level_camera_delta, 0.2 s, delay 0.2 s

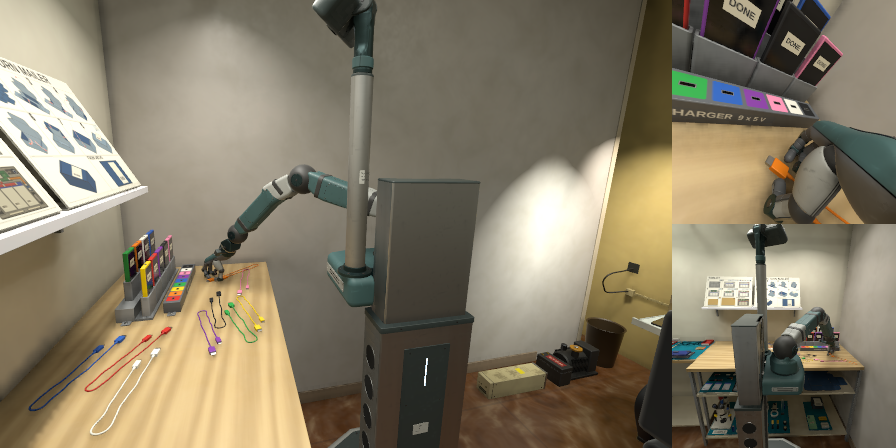R -480 504 1239, -5 99 -9, -86 1 52, 16, tips 16 25 106, 17 68 108, 6 44 75. Base. Camera 501, 1 20 98, 100 -3 0

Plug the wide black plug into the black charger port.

R500505500500500500501t500500500i500500500m500500500 B500500500
